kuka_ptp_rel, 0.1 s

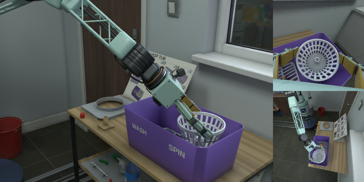R joints -3 67 58 56 25 -76, 1256 191 183, 59 39 -71, 55 -83 0, 168. Torso joints 140. Base. Camera 1551 -757 691, -48 79 -37, 85 52 1

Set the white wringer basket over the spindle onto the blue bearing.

PTP_REL {A1 0.01, A2 0.29, A3 -0.02, A4 0.50, A5 -0.13, A6 -0.56}
GRIP(158.3)
